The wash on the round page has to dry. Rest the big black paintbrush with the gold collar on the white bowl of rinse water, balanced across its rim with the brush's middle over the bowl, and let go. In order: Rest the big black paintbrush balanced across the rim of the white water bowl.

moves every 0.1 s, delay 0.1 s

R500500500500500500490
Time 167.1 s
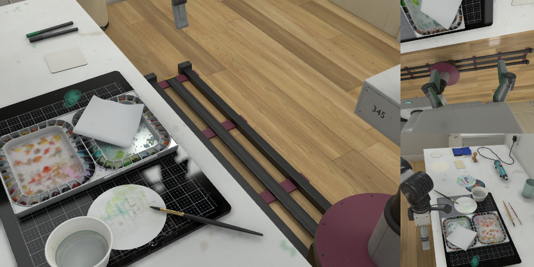C543 R483614460500600500448500585126e597504437

R502501492500502500500
R504503481500506500481
R507505465500509500500
R510507451500511500491
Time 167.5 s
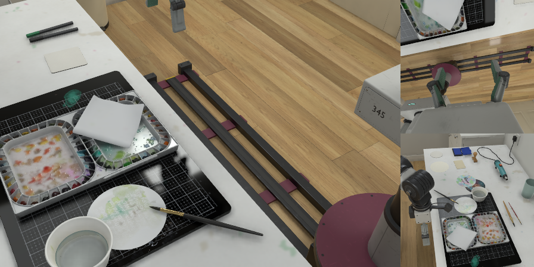C543 R484615454500600500453500588106e598504435

R512509442500512500500
R513510439500513500487
R513511439499513500500
R513511439499513500486
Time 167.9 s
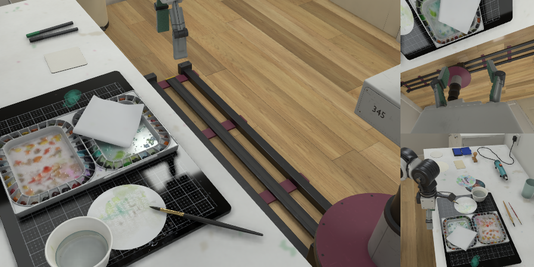C543 R489618433500600501467499594087e602502429

R513512439499513500500
R513512439499512500486
R513513439499512499500
R513514439499512499487
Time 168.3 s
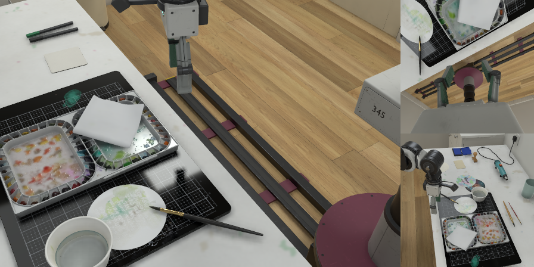C543 R494623408500600500485500599065e603501422

R512516440500513500500
R512517440500513500487
R512519441499513500500
R512521441499512500487
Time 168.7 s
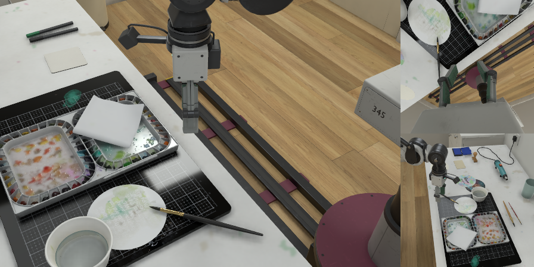C543 R498629389500600501499499600047e601503415

R513524443499512500500
R512528444499513500500
R510531452499513500500
R508533462499513500500
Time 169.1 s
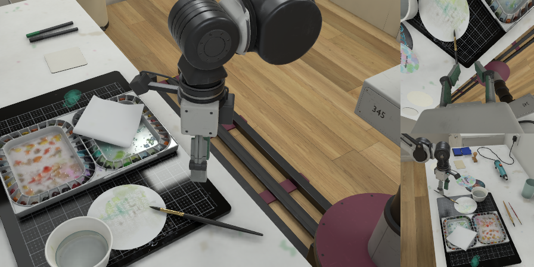C543 R502638369499600500515500599038e596506407

R505530475499511499500
R503525486499510499500
R501516494
R501508498500503500500
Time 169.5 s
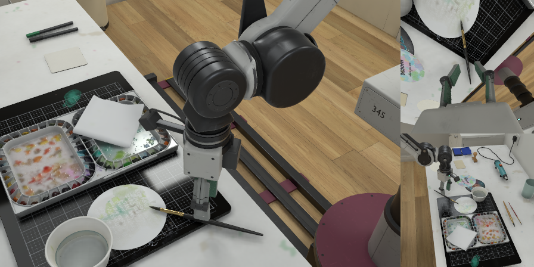C543 R504648362500600500527500596038e591510402

R500503500500501500500
hold
R500500500
hold
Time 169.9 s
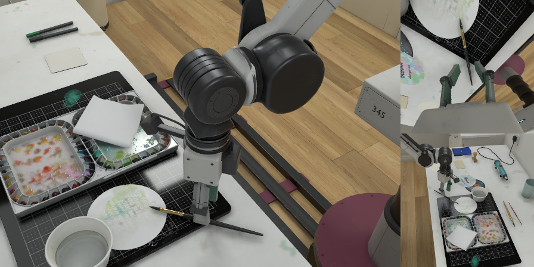C543 R504649362500600500528500596038e590511402

R500508500
R498521501
R498528501
R498525501
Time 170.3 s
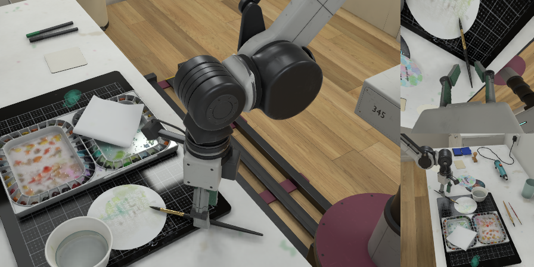C543 R503655362500600500528500596038e587513400

R500515501
hold
R500502500500500500462
hold
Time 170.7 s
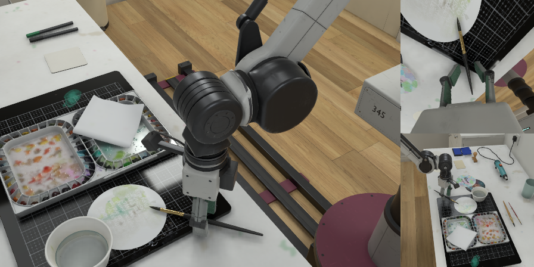C543 R504658363500600500528500596031e584515400

hold
hold
R500501500
hold
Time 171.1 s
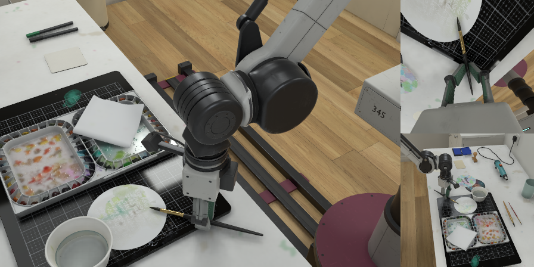C543 R503658363500600500528500596009e584515399

hold
hold
R497489499
R491477497
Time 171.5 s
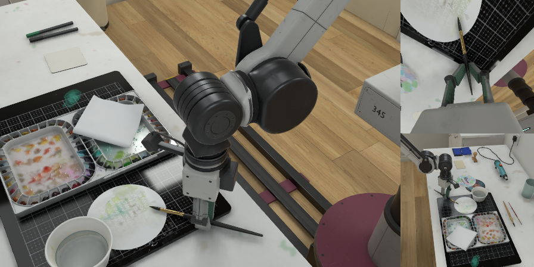C543 R503656362500600500528500596008e585515400

R480466492
R468464488
R457468484
R452474482
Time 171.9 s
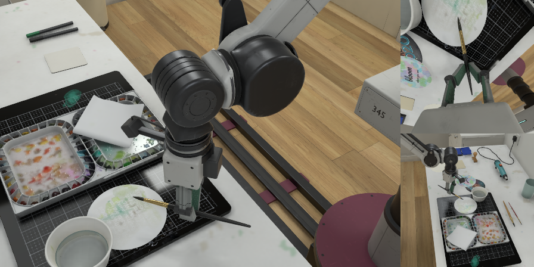C543 R491644358501600500528500596008e585514400

R449480480
R447485479
R446490479
R446494479
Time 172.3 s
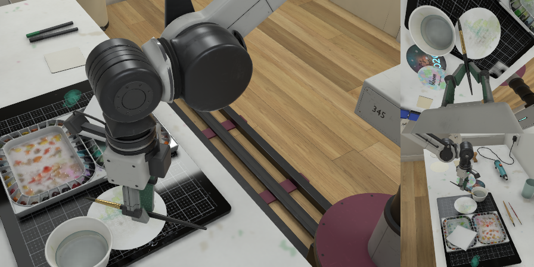C543 R474639351501600500528500596008e576522397

R451498481
R457501484
R467504488
R476506491
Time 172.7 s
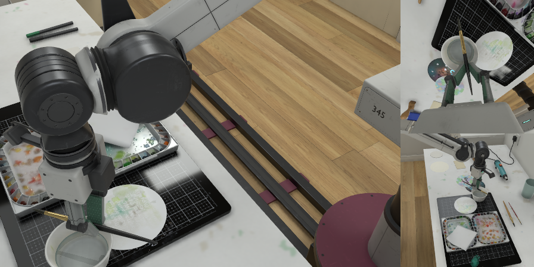C543 R457639345501600500528500596008e566533393

R487505495
hold
hold
hold
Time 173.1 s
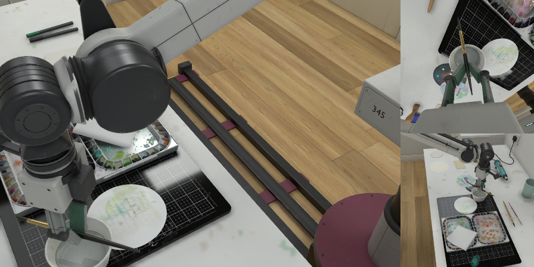C543 R455640344500600500528500596008e564536392

R500508500
R500515500
R500516499
R500511500
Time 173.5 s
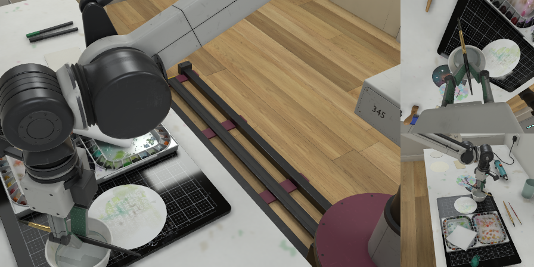C543 R455644344500600500528500596008e563537391

R500506500
R500503500
hold
hold
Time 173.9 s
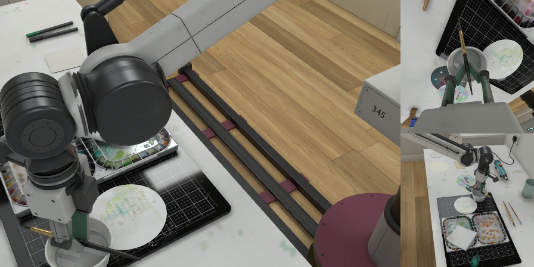C543 R455645344500600500528500596008e563538391

R500500500500500500529
hold
hold
hold
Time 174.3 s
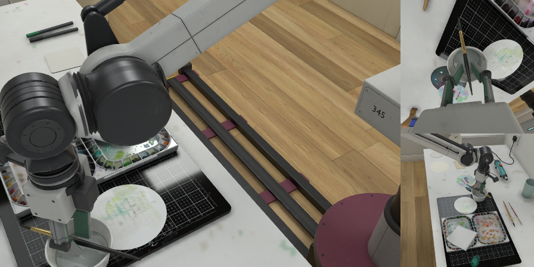C543 R455645344500600500528500596034e563538391

hold
hold
R500493500
R500480500
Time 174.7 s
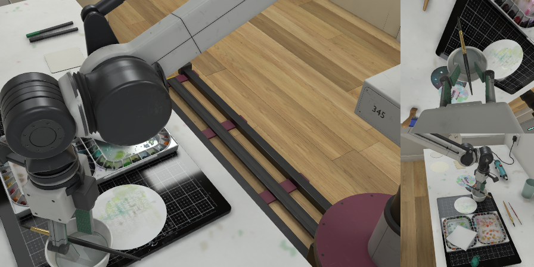C543 R455645344500600500528500596038e563538391

R500463500
R500449500
R500445500
R500449500
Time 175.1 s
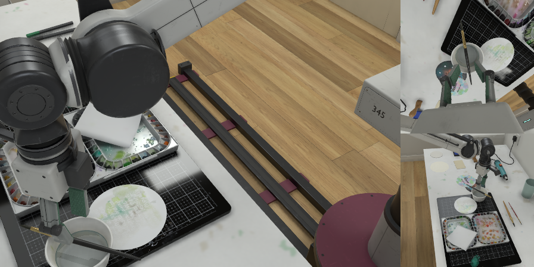C543 R455629344500600500528500596038e567532393

R500463500
R500480500
hold
R500499500
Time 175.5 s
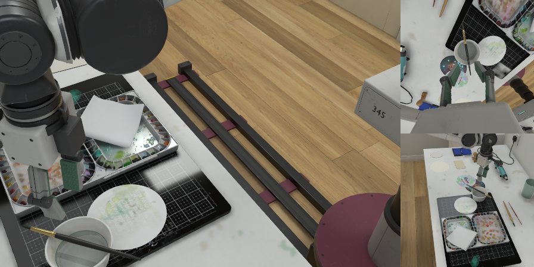C543 R455619344500600500528500596038e569530394

hold
hold
hold
hold
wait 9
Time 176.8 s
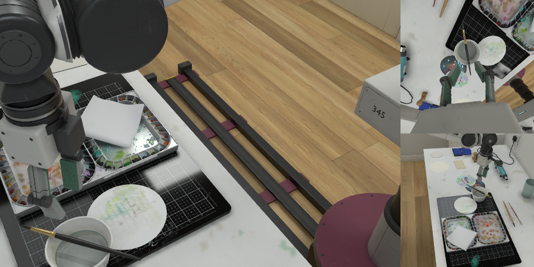C543 R455619344500600500528500596038e569530394

hold
hold
hold
hold
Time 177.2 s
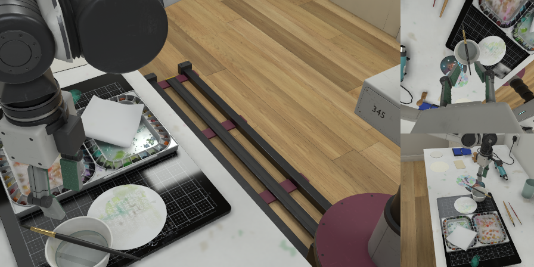C543 R455619344500600500528500596038e569530394

done
